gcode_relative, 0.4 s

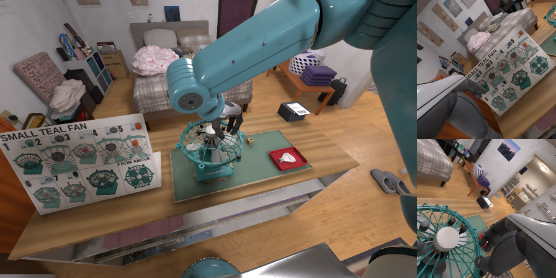R 448 -151 255, 1 -10 -100, 38 -92 9, 19, tips 15 30 124, 24 64 125, 6 64 125. L 300 426 317, 0 0 -100, -100 0 0, 96, tips 15 12 123, 21 -106 124, 4 -106 125. Base. Head -14 46. Camera 159 -20 550, 68 -17 -72, -25 -97 0

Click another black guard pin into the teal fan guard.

T1 G91 G1 X73.1 Y45.8 Z-0.6 A-0.9 B1.5 C7.9 S19.2
